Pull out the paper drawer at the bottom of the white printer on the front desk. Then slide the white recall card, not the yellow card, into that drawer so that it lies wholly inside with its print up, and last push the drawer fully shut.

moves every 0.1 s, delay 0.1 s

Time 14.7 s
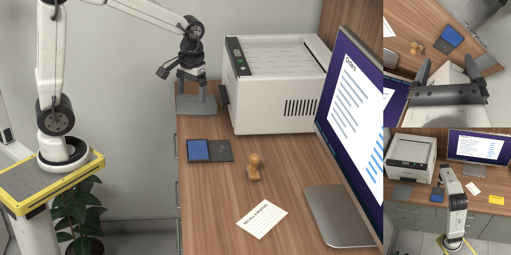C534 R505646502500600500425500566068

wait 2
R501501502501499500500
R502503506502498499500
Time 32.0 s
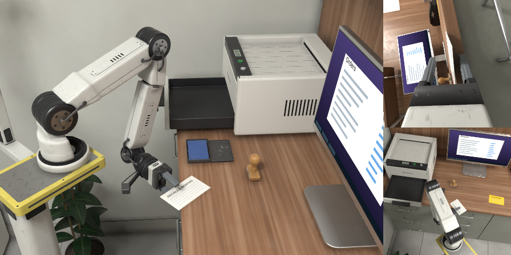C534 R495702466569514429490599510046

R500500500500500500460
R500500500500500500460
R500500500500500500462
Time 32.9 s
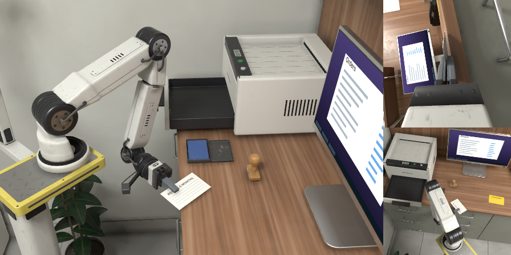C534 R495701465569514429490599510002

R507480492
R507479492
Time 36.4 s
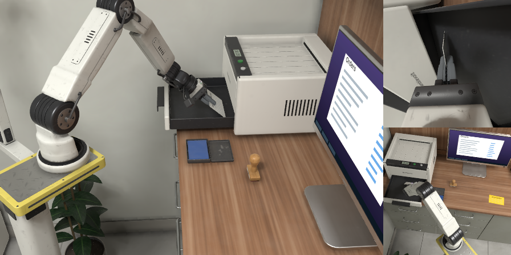C534 R525689563574567501433574496002

hold
hold
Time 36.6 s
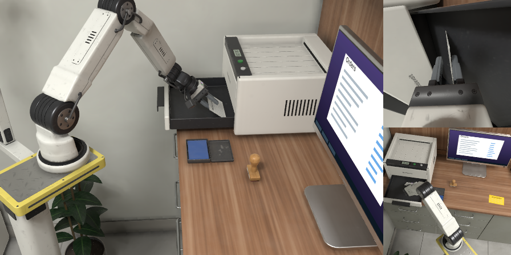C534 R525690563574567501433574495029

hold
R498502499
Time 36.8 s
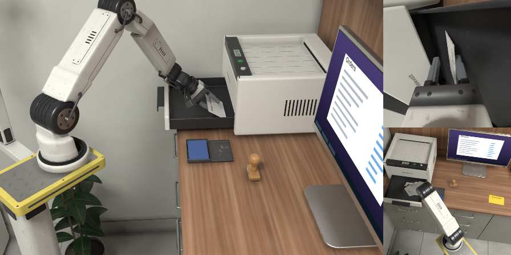C534 R525690563574567501433574495031

R495504499
R492507500
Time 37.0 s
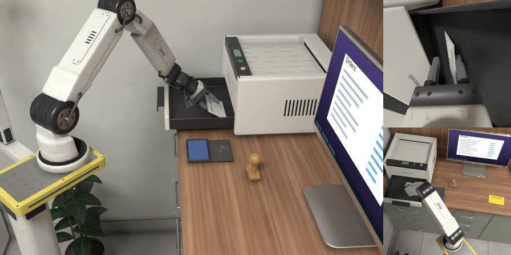C534 R525690563574567501433574495031

R490508500
R489506499
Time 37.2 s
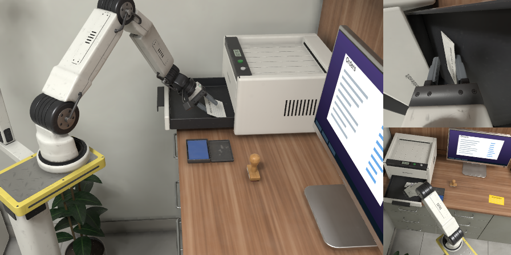C534 R523692563574567501433574495031

R488503499
R486500499
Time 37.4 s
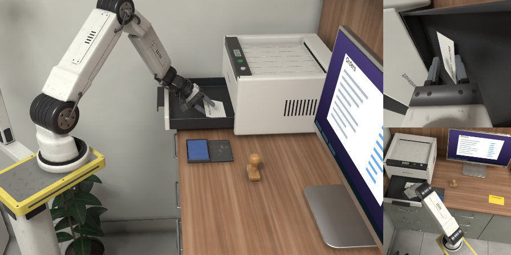C534 R521693563574567501433574495031

R485496499
R487491499
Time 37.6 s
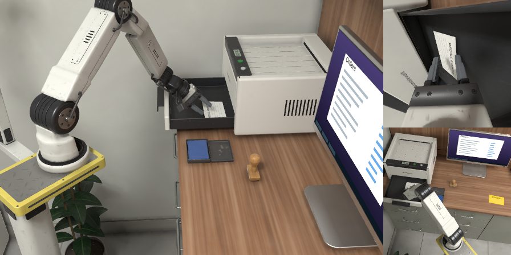C534 R518693563574567501433574495031

R489488500
R493488500
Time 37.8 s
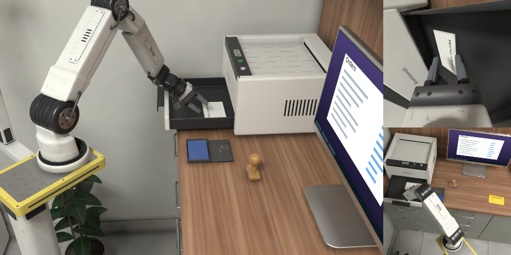C534 R515691563574567501433574495031

R496490499
R499494499
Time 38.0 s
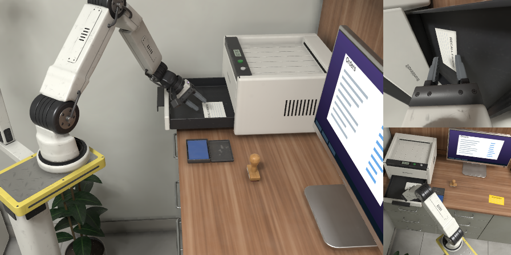C534 R514688563574567501433574495031

R500498500
hold
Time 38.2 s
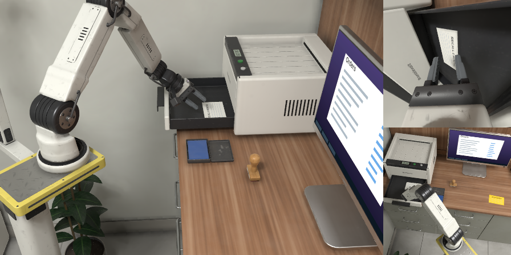C534 R513687562574567501433574495031

hold
R496494501501500498470
R491487503501500496500
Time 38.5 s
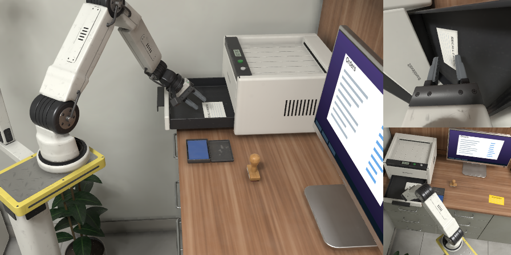C534 R513687562574567501433574495031

R480480507501499493500
R470477510501499490500
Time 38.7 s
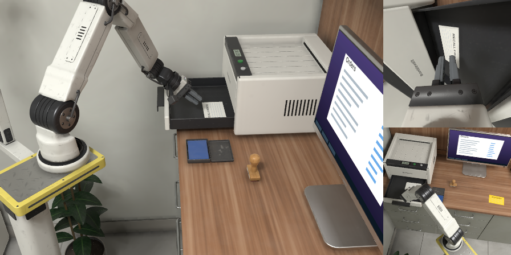C534 R511684563577564502436577496000

R459480512501499490500
R454486514501499490500
